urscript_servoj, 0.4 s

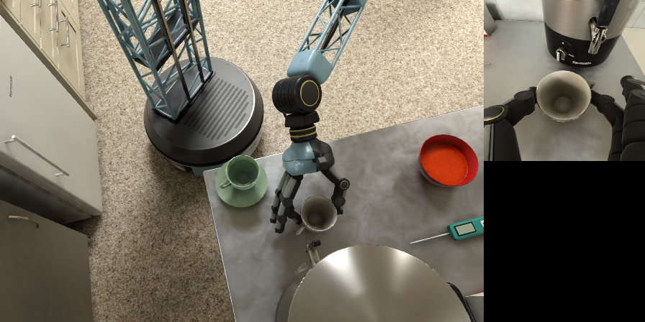R joints -31 107 -75 114 158 48 28, 716 -406 935, 57 -58 -57, -71 -70 1, 73, tips 0 -51 176, 30 99 175, 0 46 178, -30 98 175. Torso joints 670. Camera 697 -660 1749, -23 31 -92, 85 52 -4
servoj([-0.5424, 1.8606, -1.3171, 1.9946, 2.7512, 0.8304, 0.4848])
rq_move(133)
set_thumb([0.000, -0.051, 0.176])
set_index([0.030, 0.099, 0.175])
set_middle([0.000, 0.046, 0.178])
set_ring([-0.030, 0.098, 0.175])
set_torso([0.670])

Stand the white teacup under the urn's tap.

servoj([-0.3949, 1.8892, -1.3577, 1.8837, 2.7572, 0.8525, 0.4691])
rq_move(158)
set_thumb([0.000, -0.034, 0.174])
set_index([0.030, 0.098, 0.175])
set_middle([0.000, 0.022, 0.174])
set_ring([-0.030, 0.098, 0.176])
